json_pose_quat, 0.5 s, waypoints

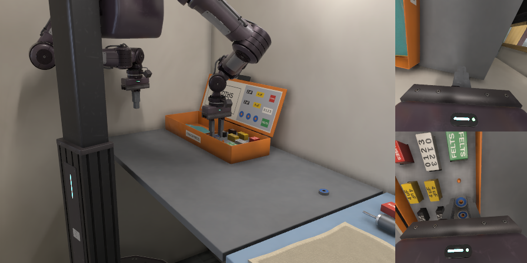R 393 -110 865, 0 0 -100, -97 26 0, 28. L 254 222 952, 0 0 -100, -100 9 0, 0. Base. Camera -625 -993 1278, 69 67 -29, 70 -72 1
{"right": {"position": [0.393, -0.110, 0.865], "rotation": [0.000, 0.607, -0.794, -0.001], "gripper": 0.028}, "left": {"position": [0.254, 0.222, 0.952], "rotation": [0.001, -0.676, 0.737, -0.001], "gripper": 0.000}, "base": [0.000, 0.000, 0.000]}

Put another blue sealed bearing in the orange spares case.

{"right": {"position": [0.393, -0.112, 0.852], "rotation": [-0.001, 0.609, -0.793, -0.001], "gripper": 0.000}, "left": {"position": [0.254, 0.221, 0.952], "rotation": [0.001, -0.681, 0.732, -0.003], "gripper": 0.003}}
